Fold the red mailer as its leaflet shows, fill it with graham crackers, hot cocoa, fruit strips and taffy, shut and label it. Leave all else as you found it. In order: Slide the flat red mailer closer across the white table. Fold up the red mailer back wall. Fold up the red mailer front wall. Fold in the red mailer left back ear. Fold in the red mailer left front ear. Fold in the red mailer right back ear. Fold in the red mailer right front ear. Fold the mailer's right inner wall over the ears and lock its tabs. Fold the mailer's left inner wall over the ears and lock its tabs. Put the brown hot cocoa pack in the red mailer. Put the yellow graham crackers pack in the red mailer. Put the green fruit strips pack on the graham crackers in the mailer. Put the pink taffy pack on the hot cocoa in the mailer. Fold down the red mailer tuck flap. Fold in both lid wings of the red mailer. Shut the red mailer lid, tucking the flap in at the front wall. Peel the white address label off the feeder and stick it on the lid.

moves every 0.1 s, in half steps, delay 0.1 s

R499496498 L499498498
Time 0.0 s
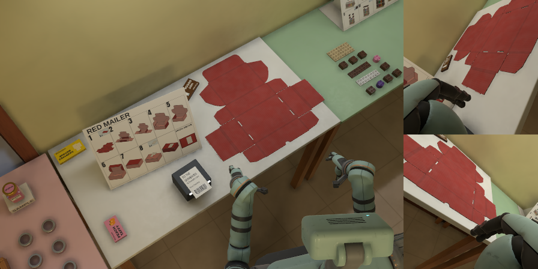C561 R623865414500600500478500598081t513490603i518589604m503590605e646870341 L533869403500600500522500402081t513510603i518411604m503410605e530868322

B501498501
R500498497 L500496497 B503492505
B507485510
B510477514
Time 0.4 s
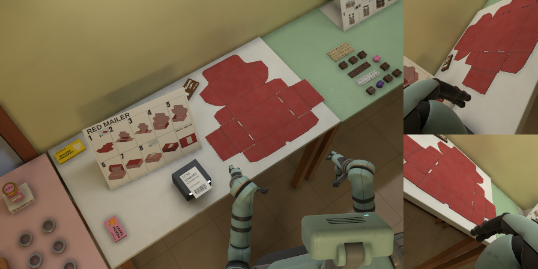C561 R623865415500600500477500597081t513490603i518589604m503590605e647870342 L533869404500600500523500403081t513510603i518411604m503410605e531868322

B514470518
B517463523
B520457527
B522452530
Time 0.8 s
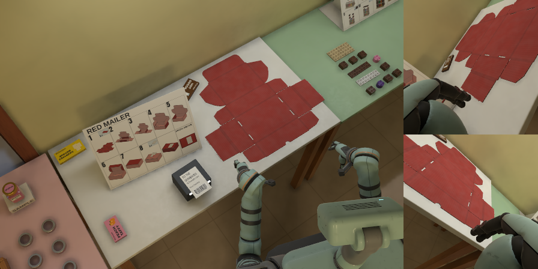C561 R629865428500600500471500596081t513490603i518589604m503590605e656870354 L540869410500600500529500404081t513510603i518411604m503410605e541868328

B524448533
B526444535
B529440537
B530438539
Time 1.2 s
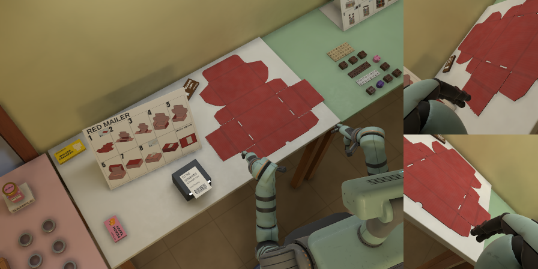C561 R636865448500600500462500592081t513490603i518589604m503590605e669870376 L549869421500600500538500408081t513510603i518411604m503410605e558868339

B530437540
B530437540
B529438539
B528439538
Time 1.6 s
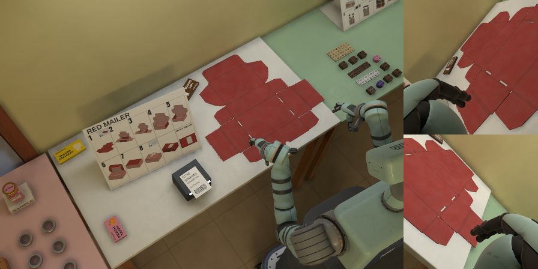C561 R641865473500600500451500587081t513490603i518589604m503590605e683870406 L558869436500600500549500413081t513510603i518411604m503410605e577868355

B528441536
B526445534
B524450532
B521455529
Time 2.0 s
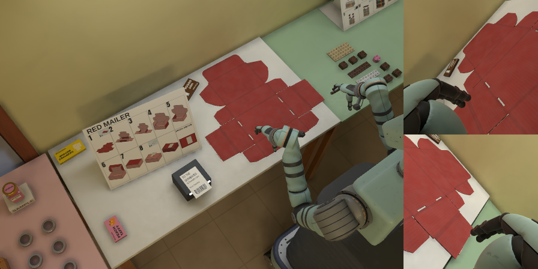C561 R644865496500600499441500581081t513490603i518589604m503590605e692870434 L565869450500600500559500419081t513510603i518411604m503410605e592868372

B518460525
B515466521
B512473516
B509481512
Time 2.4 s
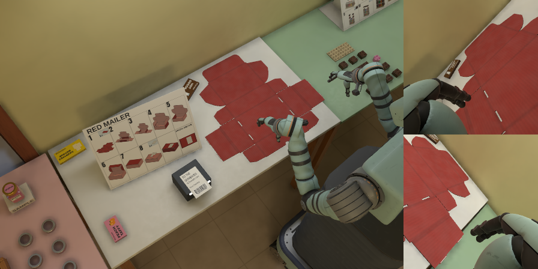C561 R643865511500600500436500577081t513490603i518589604m503590605e697870454 L568869459500600500564500423081t513510603i518411604m503410605e602868384

B505489507
hold
hold
hold
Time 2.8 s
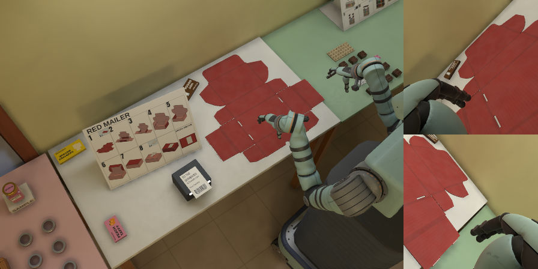C561 R643865514500600500434500575081t513490603i518589604m503590605e698870460 L569869462500600500566500425081t513510603i518411604m503410605e605868388

hold
hold
hold
hold
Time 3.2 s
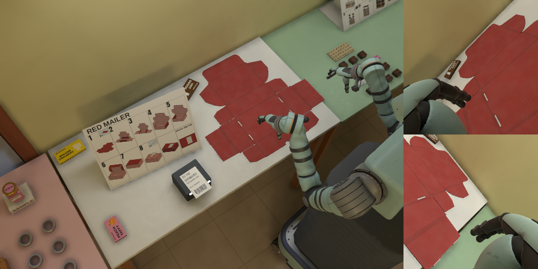C561 R643865514500600500434500575081t513490603i518589604m503590605e698870460 L569869461500600500566500425081t513510603i518411604m503410605e605868388

hold
hold
Lt506497501i500497499m500499500
Lt531478501i501492497m500492499
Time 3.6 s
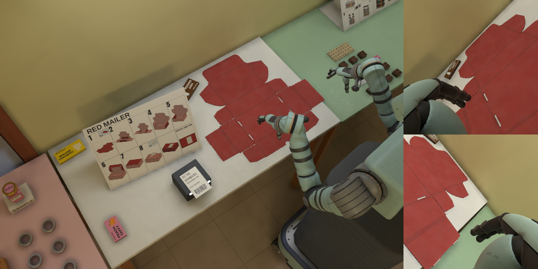C561 R643865514500600500434500575081t513490603i518589604m503590605e698870460 L569869461500600500566500425081t513510603i518411604m503410605e605868388

Lt548452489i503480488m500478494
Lt542431472i504474481m500472489
Lt509426461i504477481m500476486
Lt488447469i502486487m500483487
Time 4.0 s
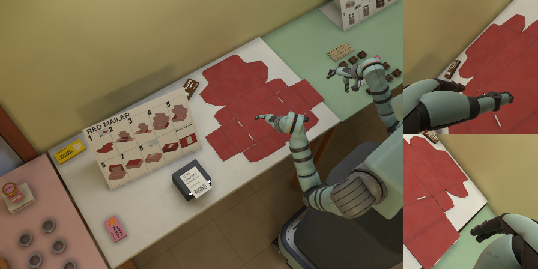C561 R643865514500600500434500575081t513490603i518589604m503590605e698870460 L569869461500600500566500425055t567455587i521390592m503385598e605868388

Lm500490491
Lt488490495m500494495
Lt492496499i500497497
Rt506503501i500503499m500501500
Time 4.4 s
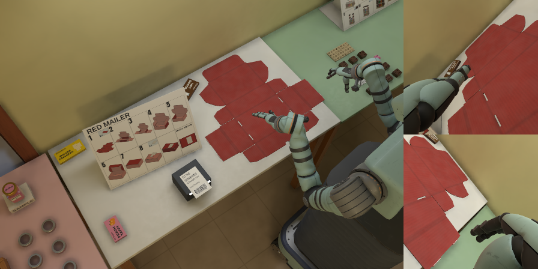C561 R643865514500600500434500575081t513490603i518589604m503590605e698870460 L569869461500600500566500425026t550415564i522382584m503371586e605868388

Rt531522501i501508497m500508499 Li500498497
Rt548548489i503521488m500521494 Lt499499500i500498497
Rt542569472i504526481m500528489 Lt500499499i500500499
Rt509574461i504522481m500525486
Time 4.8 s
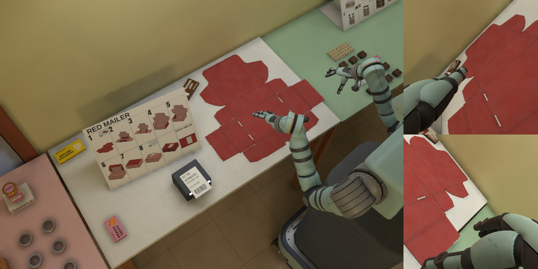C561 R643865514500600500434500575071t554520600i520603597m503605602e698870460 L569869461500600500566500425026t547413564i522379581m503371586e605868388

Rt486554469i502512488m500518487
Rm500510491 Lt501500499
Rt490509495
Rt494504498i500503496 Lt500500499
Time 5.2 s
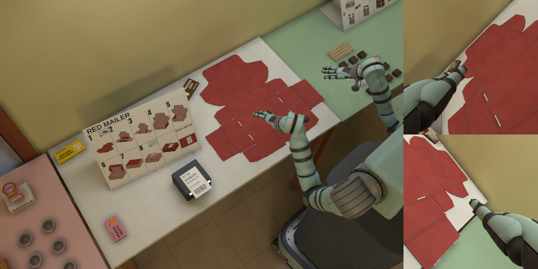C561 R643865514500600500434500575025t551585564i522617586m503628587e698870460 L569869461500600500566500425025t547413562i522380581m503371586e605868388

R490510506496500495500e505496519 L479508499496504498500t499500500e466496497
R472530516490498491500e512486545 L444526505489512493500e413488489
R458544525487498487500e502482553 L421540508485516489500e379476483
R455548527487498487500 L413542508484516487500e377464483
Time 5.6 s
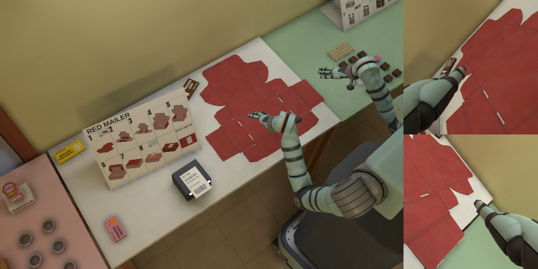C561 R639870516505600495434507575023t548587562i522618585m503628586e699869465 L561873462503600494561493421025t546413562i522380581m503371586e596867387

R456548526485498489500 L413540505484516487500e402460495
R461546525485498489500 L416538502485516489500e430460509
R461546525487498487500 L419538505487516490500
R461546525487498487500 L420540507484516490500
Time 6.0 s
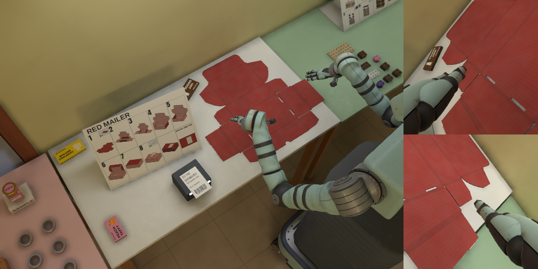C561 R630881522515597483435523572023t547587562i522618585m503628586e693865473 L543883463510597480550477416025t546413562i522380581m503371586e575859387

R459546526487498487500 L418540508484516490500
R456546526487498487500 L418540508485516492500
R469534518491498492500 L439528504489512493500
L474510501
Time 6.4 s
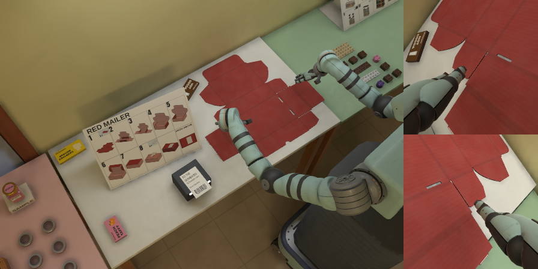C561 R621892528526593473437537568023t547587562i522618585m503628586e684859480 L525892465515593466537463415025t546413562i522380581m503371586e564846395

hold
hold
R502496499
hold
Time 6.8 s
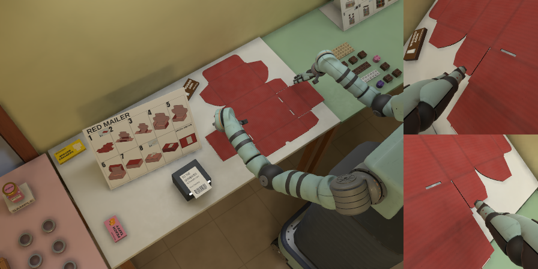C561 R621893528526593473437537568023t547587562i522618585m503628586e682858481 L524893465515593465536462415025t546413562i522380581m503371586e563843398

hold
L502496499
hold
hold
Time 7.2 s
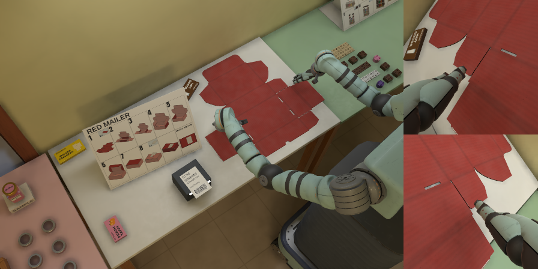C561 R621893528526593473437537568023t547587562i522618585m503628586e682858481 L523893465515593465536462415025t546413562i522380581m503371586e563843398

hold
L502496499
R500500497 L502498499
R500510500 L500508500
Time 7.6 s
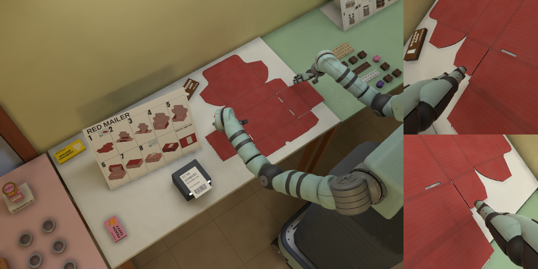C561 R621893528526593473437537568023t547587562i522618585m503628586e682858481 L523893465515593466536462415025t546413562i522380581m503371586e563843398

R498518501 L500518500
R498520501 L500520500
R500520503 L502520499
R501520502 L502520499
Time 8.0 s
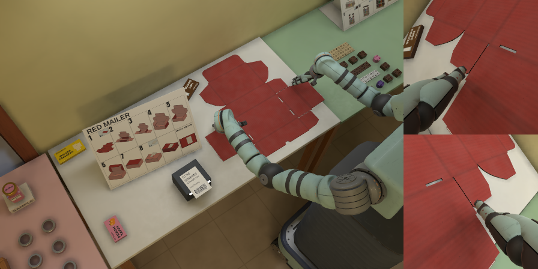C561 R620897529526593473437537568023t547587562i522618585m503628586e682858482 L523897466515593465536462415025t546413562i522380581m503371586e563843399

R502516499 L503516497
R502506496 L503506497
Rm501500499 Lm500502502
R502498499 Lm501502502
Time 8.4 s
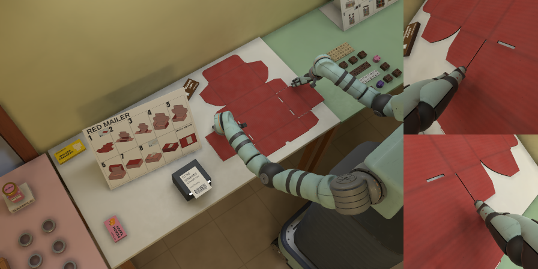C561 R620900529526593473436537568024t547587562i522618585m503629586e683858481 L523900466515593466536463415025t546413562i522380581m503371586e563843399

Lm501502501
R503498495m500499501 L503498495m501500499
R514498483 L516498482
R526498468 L527498467m500501501
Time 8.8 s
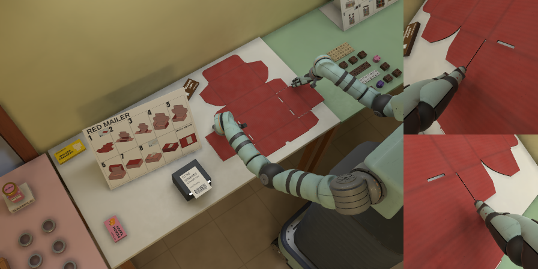C561 R620901528525593473436537568024t547587562i522618585m504629585e683858481 L523900465515593466536463415025t546413562i522380581m504371585e563843399

R536496459 L537496456m501500500
R543498454 L544496453m500500501
R544498453m500499502 L546498452
R544498453m500501500 L546498452499498498500m500502502
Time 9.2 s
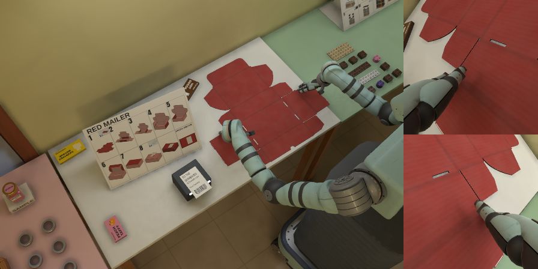C561 R628901520525593474436536568024t547587562i522618585m504629585e690864474 L532900456514593466536463414026t546413562i522380581m504369584e567853388

R545498454m500500501 L546498452m500501501
R545498454 L547498453m500502502
R545498454m501500500 L547498453m500502502
R545498454499498498500m500500501 L546498452
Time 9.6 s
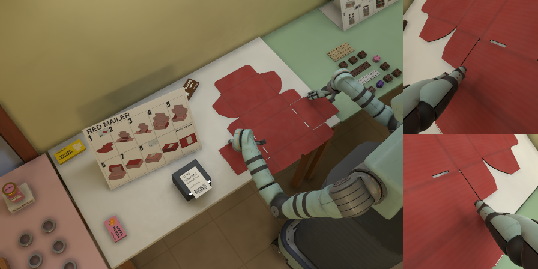C561 R638900510525593474436536568024t547587562i522618585m504630585e699869465 L541900446515593466537463415025t546413562i522380581m504370584e573861376

R545500454 L546498452m500502502
R541500458m500499501 L542498457m500502502
R524498475m500499501 L525498474m500502503
Rm500499501 L508498491
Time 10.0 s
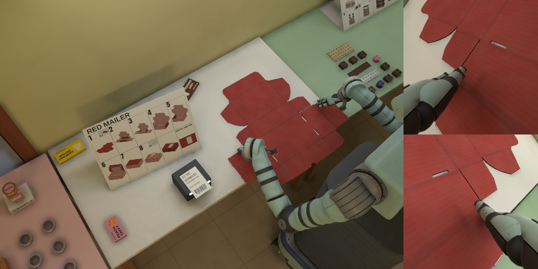C561 R647900501525593474436536568024t547587562i522618585m504629586e707871456 L551900436515593466537463415024t546413562i522380581m503372586e579866366

hold
Rm500500499 Lm501501501
Rm500501498 B499500500
R503500497 B492500500
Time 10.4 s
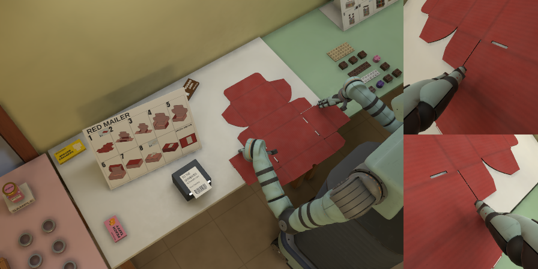C561 R647900500526593474436536567023t547587562i522618585m504628588e708872455 L551900436515593466537463415024t546413562i522380581m504372587e580866365

B483500500
Rm500500498 B482500500
Rm500499500 B490500500
Rm500500498
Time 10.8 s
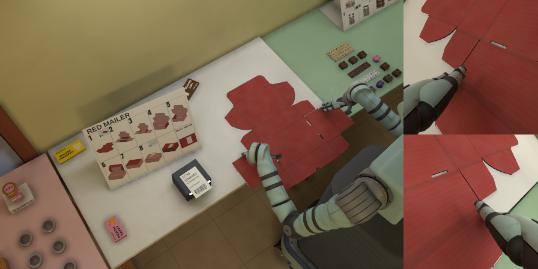C561 R652900495525593474436536568023t547587562i522618585m504628587e712872451 L555900431515593466537463415025t546413562i522380581m504371586e584866361

Rm500502496 Lm499500500
R494502508m500502497
hold
hold
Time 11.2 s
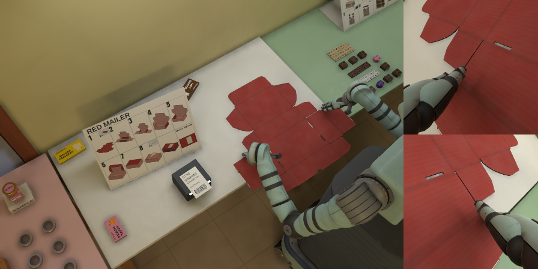C561 R651900496526593474436537567023t547587562i522618584m504628588e712872451 L554900432515593466537463415024t546413562i522380581m504372586e584866361

Rm500502497
Rm500501497
Rm500501496
hold
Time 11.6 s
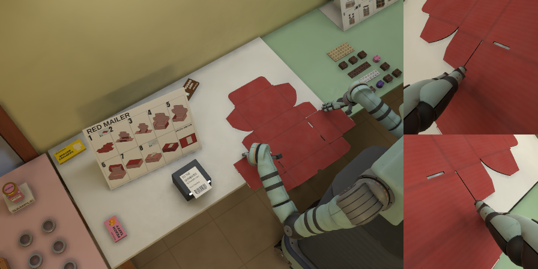C561 R651900496526593474436537567024t547587562i522618584m504628587e712872451 L555900432515593466537463415025t546413562i522380581m503371585e584866361

R500494503500500500500 L504494499500500500500
R490478519498496507500e504490536 L517474496503504500500
R480468535496494514500m500501500e505484559 L533456493506510501500
R481480539494490521500m500501500 L560468484507516502500
